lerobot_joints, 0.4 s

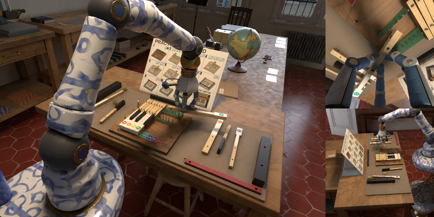R joints -2 28 -24 94 13 61 -41, 521 -129 116, 0 0 -100, 96 27 0, 17, tips 0 -12 147, 16 10 147, -15 11 147. Torso joints 495. Base. Camera -172 -371 585, 75 37 -55, 47 -88 5
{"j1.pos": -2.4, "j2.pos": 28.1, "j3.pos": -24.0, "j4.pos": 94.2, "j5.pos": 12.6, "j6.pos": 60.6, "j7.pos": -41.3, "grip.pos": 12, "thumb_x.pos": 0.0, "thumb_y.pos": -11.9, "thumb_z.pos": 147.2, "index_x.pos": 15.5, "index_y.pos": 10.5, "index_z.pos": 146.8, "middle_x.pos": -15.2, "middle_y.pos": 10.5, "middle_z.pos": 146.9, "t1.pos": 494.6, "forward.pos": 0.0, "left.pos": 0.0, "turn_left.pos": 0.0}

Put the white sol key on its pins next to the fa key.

{"j1.pos": -13.0, "j2.pos": 28.6, "j3.pos": -31.6, "j4.pos": 95.4, "j5.pos": 16.7, "j6.pos": 61.2, "j7.pos": 2.2, "grip.pos": 1, "thumb_x.pos": 0.0, "thumb_y.pos": 6.9, "thumb_z.pos": 136.6, "index_x.pos": 9.4, "index_y.pos": -3.6, "index_z.pos": 141.4, "middle_x.pos": -9.7, "middle_y.pos": -3.0, "middle_z.pos": 141.7, "t1.pos": 494.7, "forward.pos": 0.0, "left.pos": 0.2, "turn_left.pos": 0.0}
